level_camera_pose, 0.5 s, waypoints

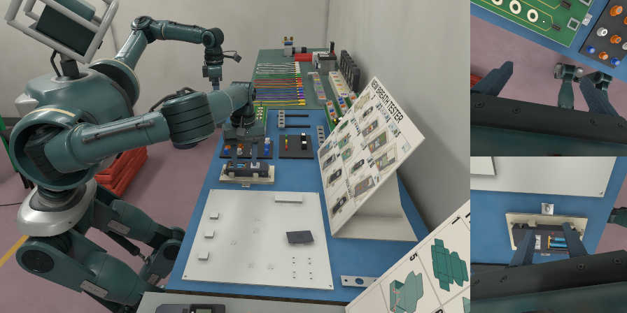R 5 501 862, 1 100 0, -99 1 -16, 45. L -86 422 1221, 0 100 0, 6 0 -100, 110. Base. Camera 567, -2 49 87, 100 5 0
R501625465501600500401501484045 L478605555500600500506500400110 B500500500

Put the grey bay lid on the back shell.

R517625435500600500432500426045
